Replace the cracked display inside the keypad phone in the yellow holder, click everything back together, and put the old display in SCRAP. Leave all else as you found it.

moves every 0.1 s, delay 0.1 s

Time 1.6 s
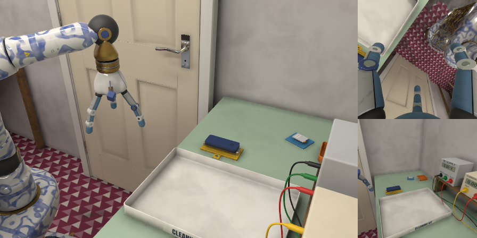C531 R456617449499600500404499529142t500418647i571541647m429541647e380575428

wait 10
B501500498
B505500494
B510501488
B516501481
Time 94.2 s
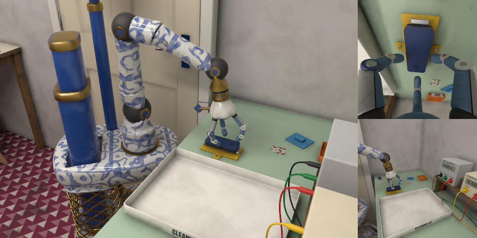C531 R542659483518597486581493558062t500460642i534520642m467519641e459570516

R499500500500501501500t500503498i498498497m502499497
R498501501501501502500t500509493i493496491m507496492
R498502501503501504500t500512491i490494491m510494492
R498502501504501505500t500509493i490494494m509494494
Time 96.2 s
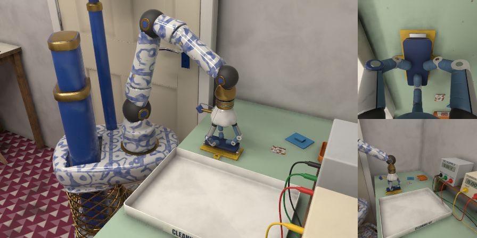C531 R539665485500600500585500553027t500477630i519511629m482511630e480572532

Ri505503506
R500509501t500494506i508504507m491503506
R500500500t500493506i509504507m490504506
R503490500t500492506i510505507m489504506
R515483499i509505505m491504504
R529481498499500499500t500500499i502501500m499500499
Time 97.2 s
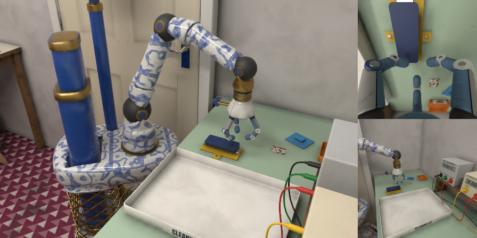C531 R556657483501600499585500553040t500473633i524514634m475514633e495578536

R556500495499500496500e542526495
R555501495499500496500e538528490
R554502495499500497500e536530486
R551504495499500497500e533530483
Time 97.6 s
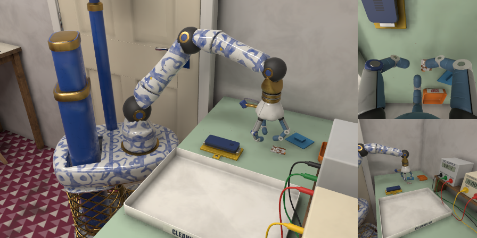C531 R579657481504600497585498553037t500474632i523513633m477513633e514589534

R537511496499500497500e523523488
R521517498
R508512500
hold
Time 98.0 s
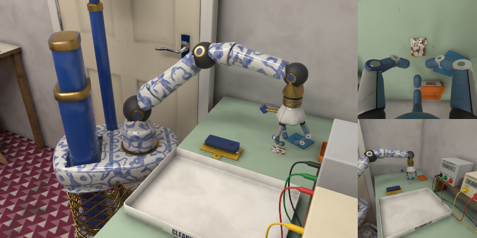C531 R595662480506600496585497553037t500474632i523513633m477513633e525600529

R500500500
hold
hold
R500499500
R500498500
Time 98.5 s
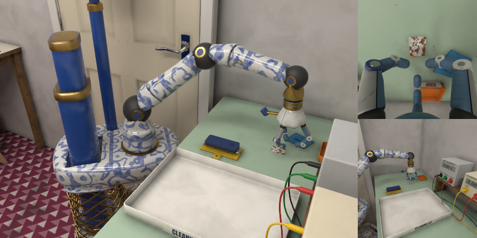C531 R596663480507600496585496553037t500474632i523513633m477513633e525600529

hold
hold
hold
R500503500t500494500i505503500m495503500
R500507500
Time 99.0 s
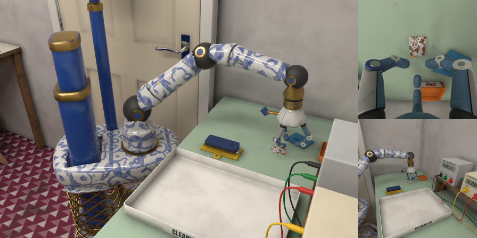C531 R596663480507600496585496553037t500474632i523513633m477513633e525600529

R500509501m496502500
R500508501500499500500
R500508500
R500508500
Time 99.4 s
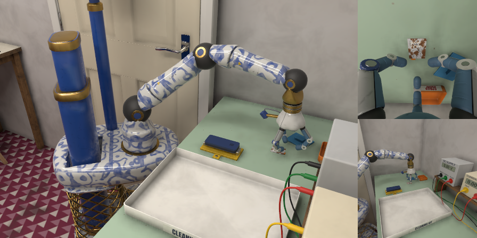C531 R596666480507600496585496553047t500468632i527516633m473516633e525601529

R500508500
R500508500500499500500
R500508500
R500507500
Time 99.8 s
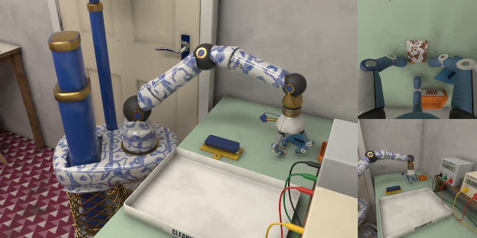C531 R596670480507600496584496554048t500468632i528516633m473516633e526601529

hold
hold
R499500500
hold
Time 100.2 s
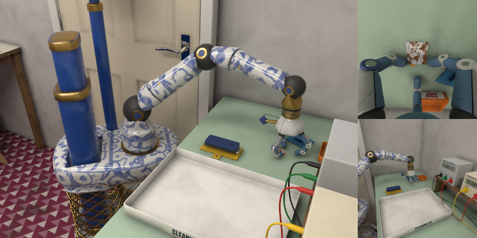C531 R596672480507600496584496554048t500468632i528516633m473516633e526602530

R500500500
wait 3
R500501500
hold
hold
Rt500502500i498499500m502499500
Rt500505500i496498500m504498500
R500501499
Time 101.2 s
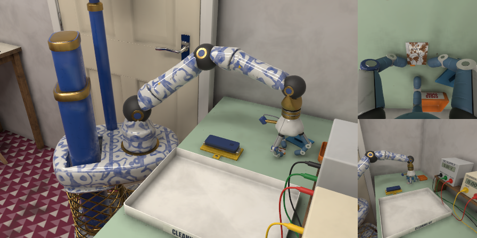C531 R596672480507600496584496554046t500469633i527516632m473515633e526602530

Rt500503500i496498501m504498500
R500501500i500499500m501500500
Rt500503499i497497499m503498499
Rt500505498i496497498m503498498
hold
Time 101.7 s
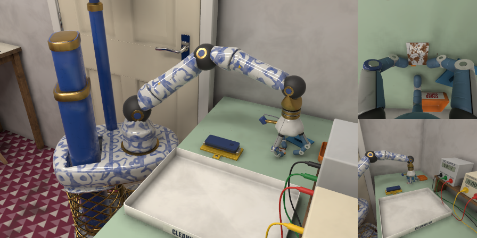C531 R596672480507600496584496554040t500472633i525515632m477514632e526602530

Ri496496498
Rm501499499
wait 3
R501499500
R501496500
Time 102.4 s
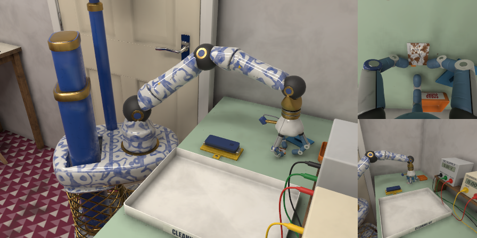C531 R596672480507600496584496554037t500472633i524516632m480511630e526602530

R500489500
R499483500
R500482500
R500484500
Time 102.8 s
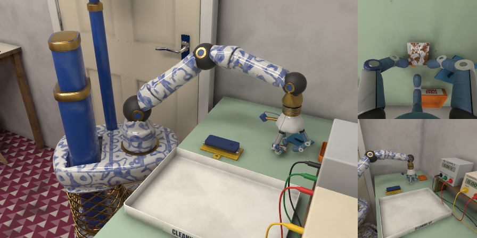C531 R596668480507600496584496554037t500472633i524516632m480511630e525601529

R500491500
hold
R500500500
hold
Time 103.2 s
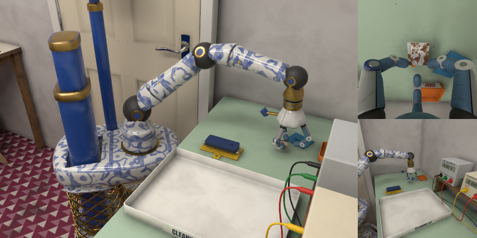C531 R596664480507600496584496554037t500472633i524516632m480511630e525600528

R500498500
R500488500
R502478500500500499500
R513473497498500495500e501502496
R526475494496499492500
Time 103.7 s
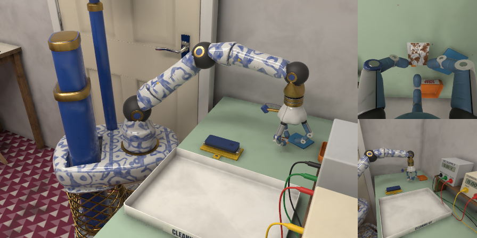C531 R596659480508600496584496554037t500472633i524516632m480511630e524599527

R538485492494498488500i497494498
R545496490493497485500
R549502490493497484500
R548503490493497485500
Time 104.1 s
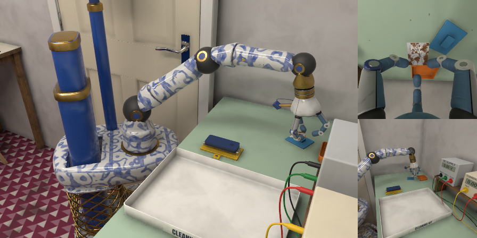C531 R611652476523597489581487557037t500472633i525515633m480511630e527604524

R540502492494497487500
R530502494495498489500
R517501496
R506500498499500497500
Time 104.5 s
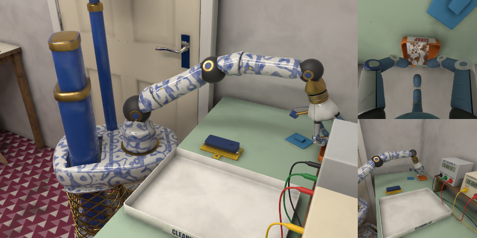C531 R629653473540590482576478562037t500472633i525515633m480511630e532610520

hold
hold
R507502498499499497500
R515505495497497494500
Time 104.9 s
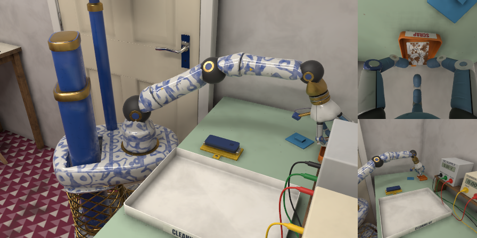C531 R630653472543588481575477562037t500472633i525515633m480511630e532611520

R520508493496496492500
R520511493496496491500
R513514495
R506516498499499497500
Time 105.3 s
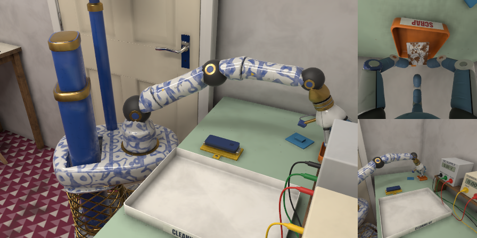C531 R638656470552583480570473566037t500472633i525515633m480511630e533613519

R501513500
R500508501e502502506
Re502502504
R500502500
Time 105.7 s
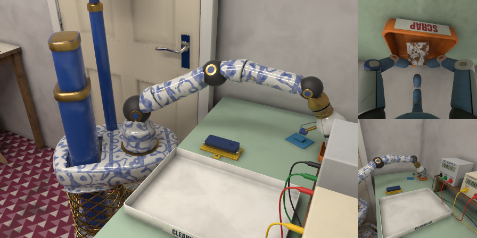C531 R639661470555581479568471567037t500472633i525515633m480511630e534614521

hold
hold
Rt500503499i497496498
Rt500501499i499499499
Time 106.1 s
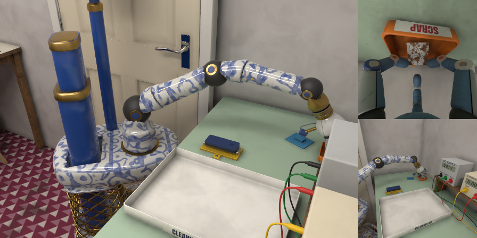C531 R639662469555581479568471567037t500472633i525515633m480511630e534614521

Rt500499500i501500500
Rt500498500i501501500m499501500
Rt500497500i502501500m498501500
Rt500495501i505503504m493504503
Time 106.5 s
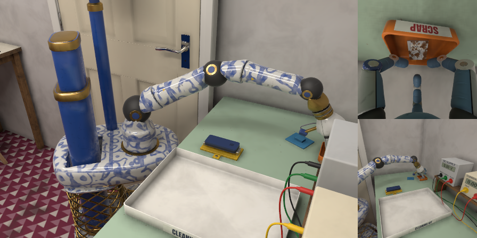C531 R639662469555581479568471567038t500472633i525515633m480511630e534614521

Rt500493506i509505510m488507510
Rt500492508i507503508
Ri504501504m492505507
hold
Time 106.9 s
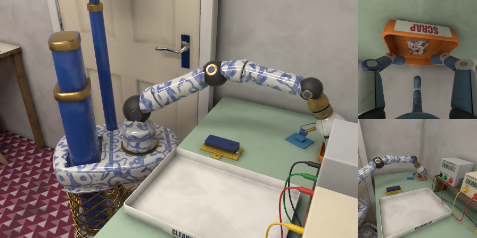C531 R639662469555581479568471567057t500464638i533520641m470517638e534614521

Rt500496502
Rt500500499
Rt500500499
hold
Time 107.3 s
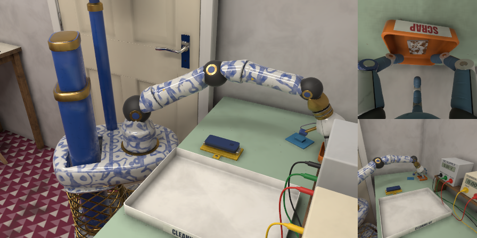C531 R639662469555581479568471567062t500461641i534519641m466519641e534614521

hold
R500499500
R500497500t500500501
R500488500
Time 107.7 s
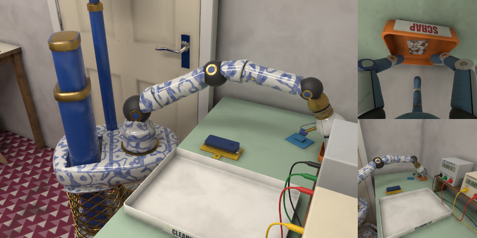C531 R639662469555581479568471567061t500461640i534519641m466519641e534614521

R499477500
R495466501
R488459503
R476462507
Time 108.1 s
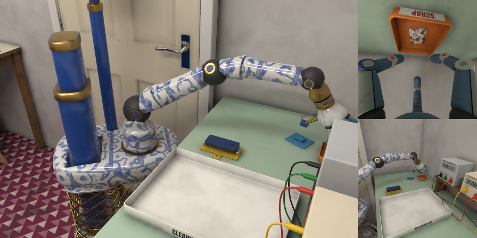C531 R639653470555581479568471567061t500461641i534519641m466519641e533612520

R465471511
R458477513
R458480512e467464526
R465484510
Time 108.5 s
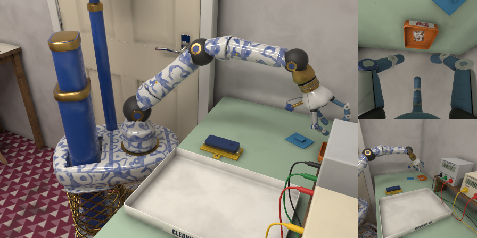C531 R623639474555581480568471567062t500461641i534519641m466519641e521596528

R474488508
R486494504
hold
R500500499
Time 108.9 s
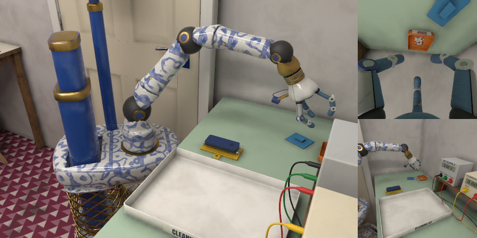C531 R614634477555581480568471567062t500461641i534519641m466519641e512588534

hold
hold
hold
hold
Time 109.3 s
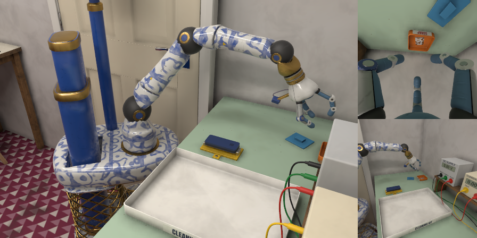C531 R614634477555581479568471567062t500461641i534519641m466519641e512588534

hold
hold
hold
hold
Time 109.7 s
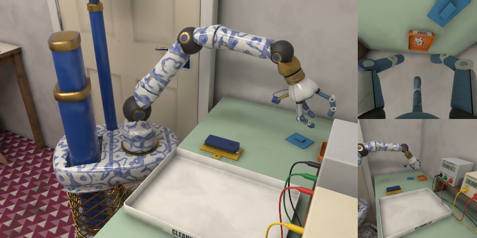C531 R614634477555581479568471567062t500461641i534519641m466519641e512588534

hold
hold
hold
hold
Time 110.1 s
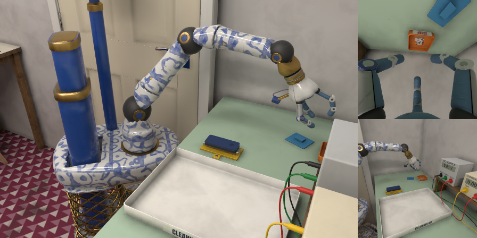C531 R614634477555581479568471567062t500461641i534519641m466519641e512588534

done
